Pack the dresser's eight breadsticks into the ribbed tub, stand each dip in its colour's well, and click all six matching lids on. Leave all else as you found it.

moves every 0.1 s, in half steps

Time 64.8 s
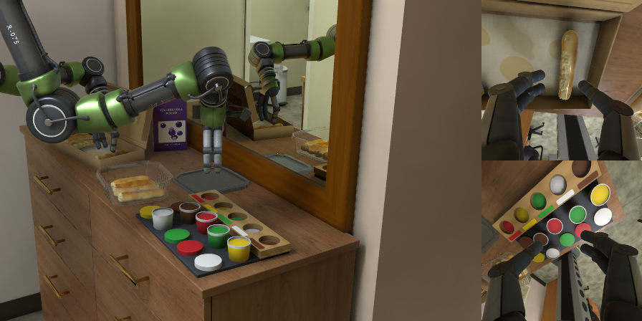C520 R487620589500600500502500400057t500462645i512537646m488537646e404589571 L399655718503600496565495424051t500534645i512467647m488467647e325590675

L514486467513500510500
hold
hold
L498500499
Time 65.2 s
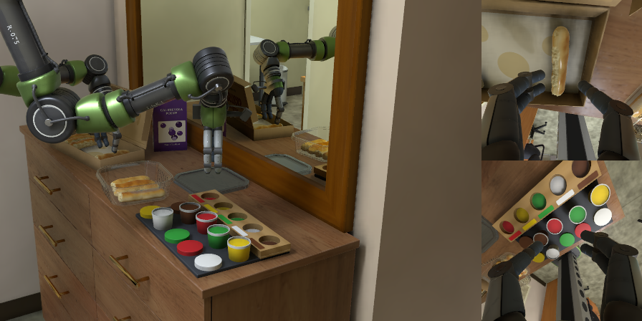C520 R487620589500600500502500400057t500462645i512537646m488537646e404589571 L401654716500600500565500424050t500534645i512467647m488467647e324590672

hold
hold
L502516508500498500500t500495500i500505500m500505500
L506534517500496500500
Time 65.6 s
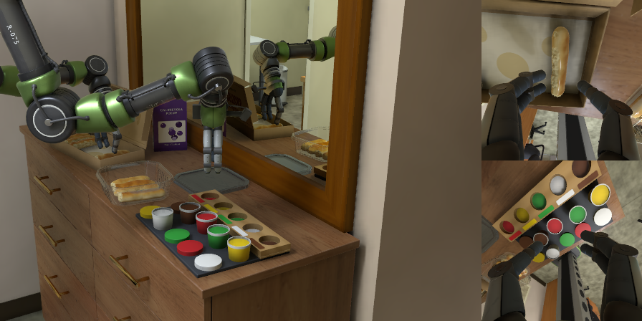C520 R487620589500600500502500400057t500462645i512537646m488537646e404589571 L401655716500600500565500424046t500532645i512469647m488469647e324590672

L505550519t500495500i500505500m500505500
L502552513t500495500i500505500m500505500
L500538504t500499500i500501500m500502500
Lt500495499i500504499m500504499
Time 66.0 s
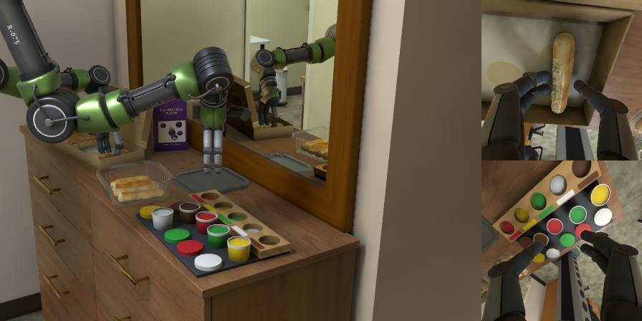C520 R487620590500600500502500400057t500462645i512537646m488537646e404589571 L402663718500600500566500425037t500527645i512473647m488474647e327589675

Lt500499500i500501500m500501500
Lt500496499i500503499m500503499
Lt500499500i500501500m500501500
Lt500496499i500503499m500503499
